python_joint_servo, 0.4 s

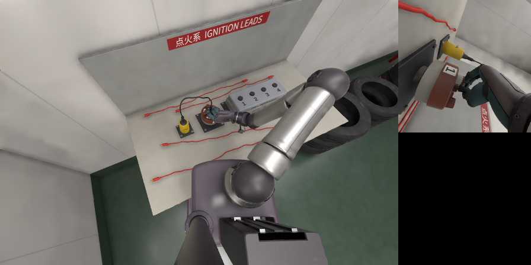R joints 42 72 20 108 -109 -67 -70, 482 75 125, 80 56 -20, -55 83 12, 7, tips 5 38 121, 23 58 125, 6 61 126, -10 43 56, -22 42 51. Torso joints 824. Base. Camera 1 152 837, 43 -1 -90, -2 -100 0
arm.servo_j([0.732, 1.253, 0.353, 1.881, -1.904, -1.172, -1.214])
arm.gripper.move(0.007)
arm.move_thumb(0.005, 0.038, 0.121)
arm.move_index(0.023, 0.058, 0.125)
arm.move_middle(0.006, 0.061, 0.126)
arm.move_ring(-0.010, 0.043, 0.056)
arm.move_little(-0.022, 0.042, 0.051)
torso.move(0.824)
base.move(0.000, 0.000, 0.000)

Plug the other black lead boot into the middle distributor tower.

arm.servo_j([0.730, 1.204, 0.359, 1.921, -1.886, -1.116, -1.289])
arm.gripper.move(0.000)
arm.move_thumb(0.023, 0.086, 0.087)
arm.move_index(0.018, 0.027, 0.108)
arm.move_middle(0.004, 0.031, 0.107)
